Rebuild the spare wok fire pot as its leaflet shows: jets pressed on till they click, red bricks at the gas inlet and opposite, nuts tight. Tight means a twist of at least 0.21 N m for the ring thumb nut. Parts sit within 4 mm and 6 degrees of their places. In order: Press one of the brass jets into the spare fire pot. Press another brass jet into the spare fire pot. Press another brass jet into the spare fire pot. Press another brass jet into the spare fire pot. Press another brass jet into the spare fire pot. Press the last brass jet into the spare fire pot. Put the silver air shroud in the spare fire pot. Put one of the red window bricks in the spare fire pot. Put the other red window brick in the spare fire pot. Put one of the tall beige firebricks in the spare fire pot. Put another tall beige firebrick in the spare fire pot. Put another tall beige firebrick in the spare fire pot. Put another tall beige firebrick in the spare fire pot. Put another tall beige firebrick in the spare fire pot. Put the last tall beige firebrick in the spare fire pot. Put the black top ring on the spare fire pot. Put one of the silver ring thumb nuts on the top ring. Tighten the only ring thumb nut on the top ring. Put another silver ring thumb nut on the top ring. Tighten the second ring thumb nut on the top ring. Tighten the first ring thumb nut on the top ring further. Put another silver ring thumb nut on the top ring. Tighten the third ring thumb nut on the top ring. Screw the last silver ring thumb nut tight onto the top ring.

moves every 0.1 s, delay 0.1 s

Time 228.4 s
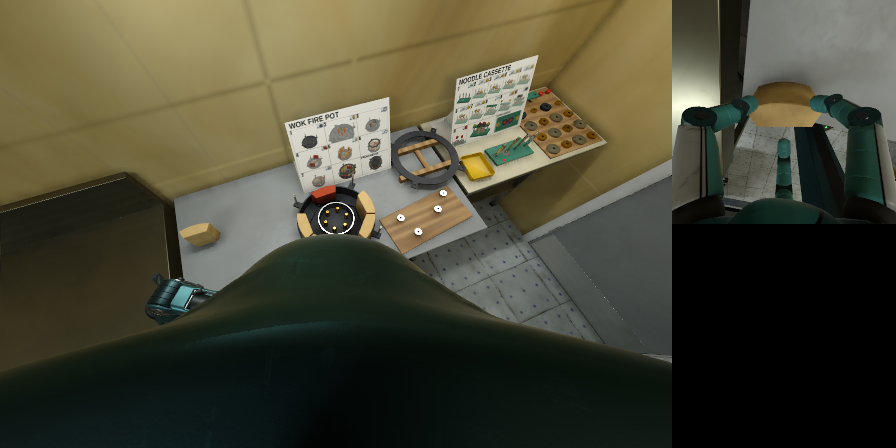C567 R394697263500600500599500511069t500457652i537521652m463521652e477641251

R500521500
R500515500
R500509500t500502500i498499500m502499500
R500504500t500508500i493496500m507496500
Rt500512500i490494500m510494500
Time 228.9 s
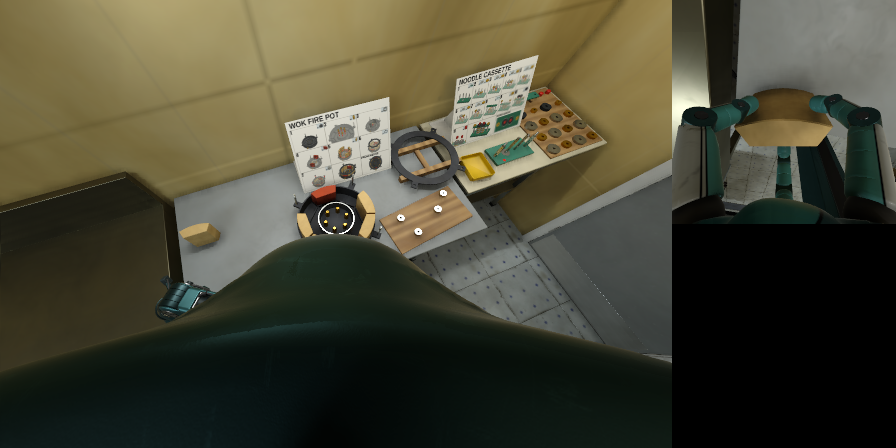C567 R395705263500600500599500510066t500458652i536521652m464521652e476641251

Rt500512500i490494500m510494500
Rt500502499i497498499m503498499
Rt500511495i485491493m517490492
Rt500522490i472484484m531482483
Rt500528487i466481479m537479477
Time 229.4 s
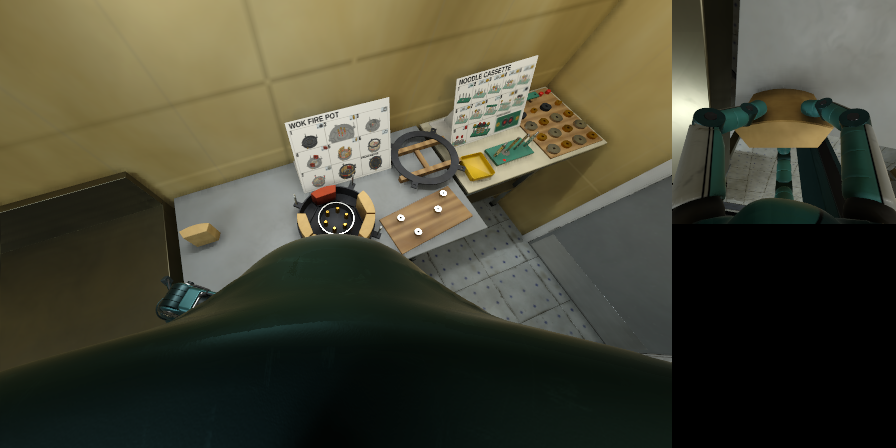C567 R395706263500600501599500510047t500469651i526515651m470517652e476641251

Rt500524489i470483482m538478477
R500499500t500520490i473485484m538478478
R499499501t500518491i474486485
R499499502i474487485
R498499502i474487485
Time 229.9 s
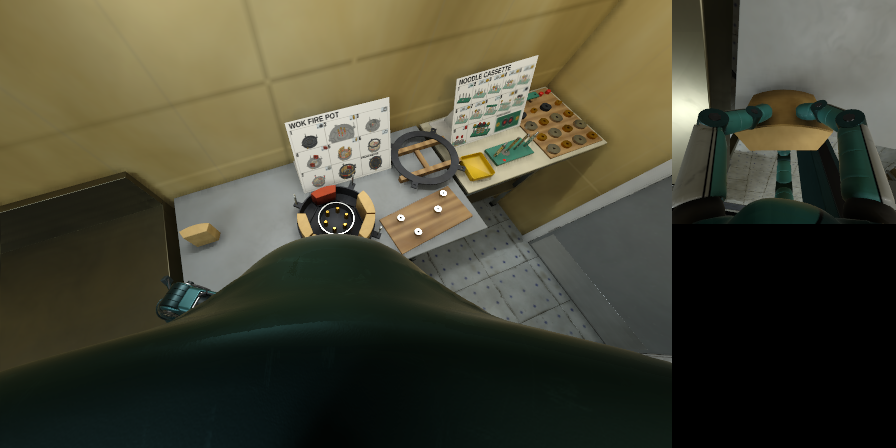C567 R394706263500600500599500510041t500475649i522512649m468518652e476641251

Ri474488485
R500498502i474488485
R504496504500501500500i473489485
R508493507500502500500i473490485m539477477
R515487513501504500500t499517492i473490485
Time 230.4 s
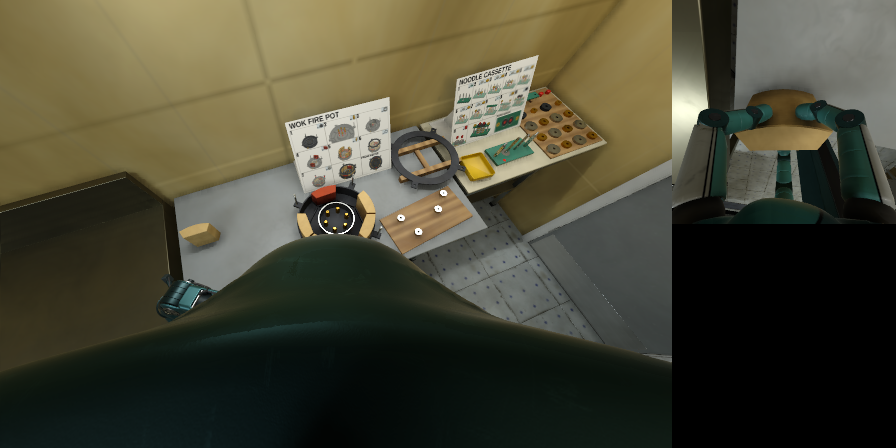C567 R396705264501600500600499510041t500476649i521512649m468519652e476640251

R522481519501505501500t499517492i473491485
R530473526501507500500t499517492i473491485
R535470530501508500500t499517492i473492485m539477476
R537469533502509500500t499517492i473492485m539477476
R538471533502509500500t499516493i473492486m539477476
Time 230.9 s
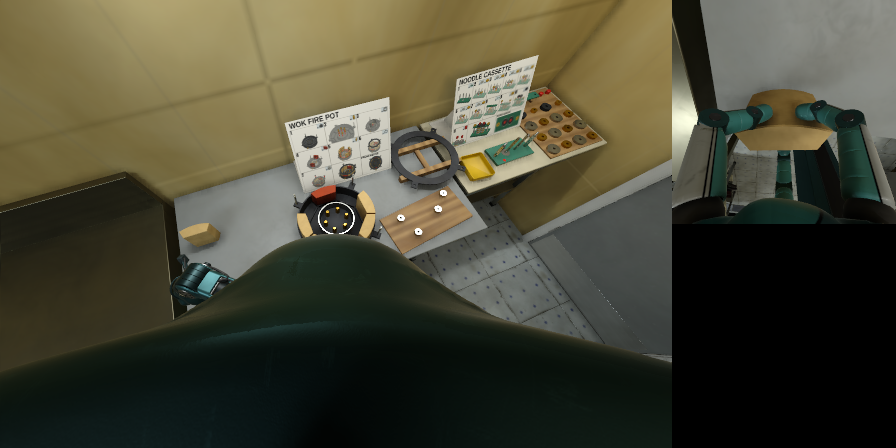C567 R409694277500600502600500498040t500476649i521512649m468519652e487643251

R537469533502509499500t499516493i473493486m539477476
R537470533501509499500t499516493i473493487m539477476
R538470534501509500500t499516493i473494487m539477476
R538470534502509500500t499516493i473494487m540476476
R538470533502509499500t499516493i473495487m540476476
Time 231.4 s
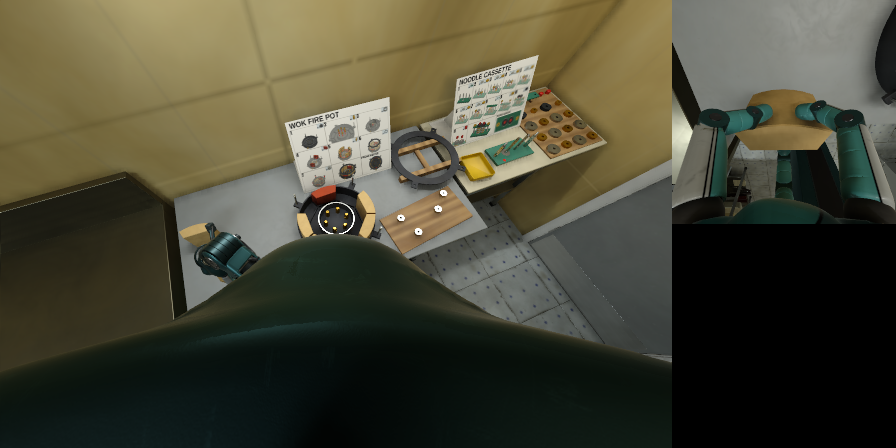C567 R428680294499600505598501482040t500476649i521512650m468519652e496645251

R538470533502509499500t499515493i474495487
R538470534501509500500t499515493i474496487m540476475
R537470534501509500500t499515493i474496487m540476475
R537470534502509500500t499515493i474496488m540476475
R537470533502509500500t499515493i474497488m540476475
